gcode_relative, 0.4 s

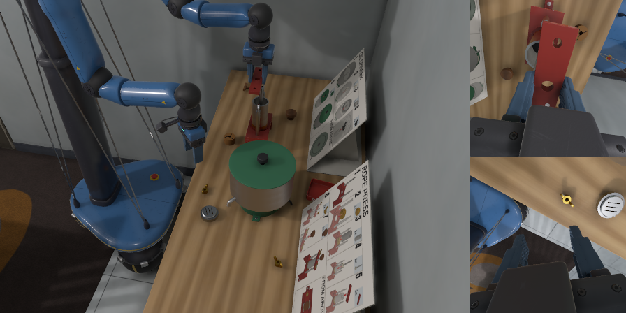R 465 -299 153, 0 0 -100, 65 -76 0, 58. L 625 -32 275, 0 0 -100, -100 0 0, 36. Base. Camera 775 -1198 1083, -14 69 -71, 98 19 0

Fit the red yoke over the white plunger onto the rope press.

T2 G91 G1 X13.4 Y-3.3 Z-15.3 A0.0 B0.0 C0.0 S25.7
